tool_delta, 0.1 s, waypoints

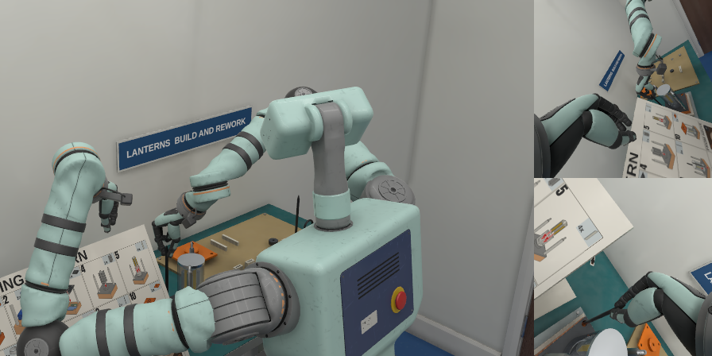R -181 794 1453, -2 100 -1, -89 -1 46, 0, tips 13 30 105, 14 45 106, 6 36 58. L -264 633 1260, 1 99 17, -5 17 -98, 9, tips 13 -29 105, 18 -50 105, 4 -50 106. Base. Camera 957, 2 39 92, 100 -5 0

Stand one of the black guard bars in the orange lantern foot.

R499500501499499500501t500506498i500495498m500500500 L500500500500500500499t500501500i500500500m500500500 B500500500
